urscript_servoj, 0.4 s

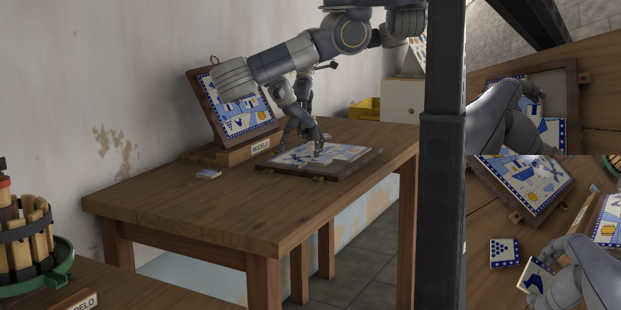R joints 59 77 -99 81 106 -74 -82, 452 -256 67, 3 -16 -99, -17 97 -16, 49, tips 15 12 124, 23 77 125, 6 77 125, -11 43 56, -22 42 51. L joints 48 71 -107 115 92 -79 -82, 267 120 66, 15 9 -98, 84 51 18, 85, tips 15 3 125, 24 -97 126, 6 -97 126, -10 -40 66, -21 -39 60. Torso joints 636. Base. Camera -540 1540 522, 57 -77 -27, -81 -58 -5
servoj([1.0244, 1.3420, -1.7229, 1.4156, 1.8471, -1.2840, -1.4296]) # right
rq_move(124) # right
set_thumb([0.015, 0.012, 0.124]) # right
set_index([0.023, 0.077, 0.125]) # right
set_middle([0.006, 0.077, 0.125]) # right
set_ring([-0.011, 0.043, 0.056]) # right
set_little([-0.022, 0.042, 0.051]) # right
servoj([0.8371, 1.2451, -1.8622, 2.0074, 1.6134, -1.3740, -1.4254]) # left
rq_move(28) # left
set_thumb([0.015, 0.003, 0.125]) # left
set_index([0.024, -0.097, 0.126]) # left
set_middle([0.006, -0.097, 0.126]) # left
set_ring([-0.010, -0.040, 0.066]) # left
set_little([-0.021, -0.039, 0.060]) # left
set_torso([0.636])
set_base([0.000, 0.000, 0.0000])

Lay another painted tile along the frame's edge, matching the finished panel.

servoj([0.9983, 1.3650, -1.8358, 1.8264, 1.7208, -1.2652, -1.3759]) # right
rq_move(163) # right
set_thumb([0.018, 0.040, 0.119]) # right
set_index([0.022, 0.063, 0.123]) # right
set_middle([0.005, 0.065, 0.122]) # right
set_little([-0.021, 0.041, 0.052]) # right
servoj([1.1568, 1.2802, -1.8539, 1.9999, 1.5571, -1.2518, -1.1398]) # left
rq_move(27) # left
set_index([0.024, -0.098, 0.126]) # left
set_middle([0.006, -0.098, 0.126]) # left
set_base([0.000, 0.000, -0.0001])
